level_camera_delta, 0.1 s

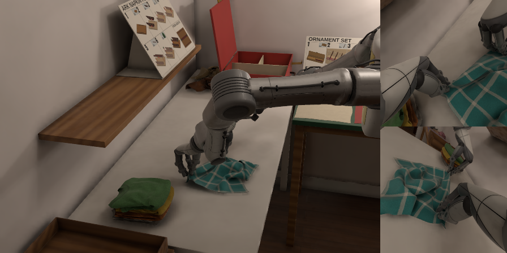R 92 871 1470, -3 100 -2, -77 -4 -64, 0, tips 17 43 135, 26 56 136, 4 53 135, -11 51 132. L -33 840 1320, -2 100 2, 70 3 -71, 0, tips 17 -44 135, 26 -54 136, 3 -51 134, -11 -50 131. Base. Camera 888, -2 45 89, 100 4 0

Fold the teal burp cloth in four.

R501502500t506541476i493476487m501488493r500500500 L499500500t506459477i491525487m503510494r500499500 B500500500
